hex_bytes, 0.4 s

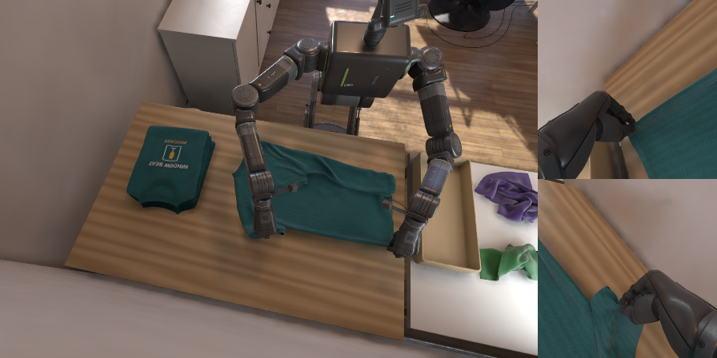R -7 986 233, 0 100 0, 11 0 -99, 0, tips 15 39 125, 21 51 126, 3 48 126, -13 47 121, -28 48 110. L 429 1011 174, 0 100 0, 26 0 97, 0, tips 15 -40 125, 21 -53 127, 2 -51 127, -12 -47 122, -28 -49 110. Base. Camera 1070, -1 92 40, 100 1 0

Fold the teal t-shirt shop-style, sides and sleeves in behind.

8067E87DD7FF80281CFEC8008008008008008008008008008008008008008008007FA8207E3800800800FFF800800800800800800800800800800800800800800800800800800
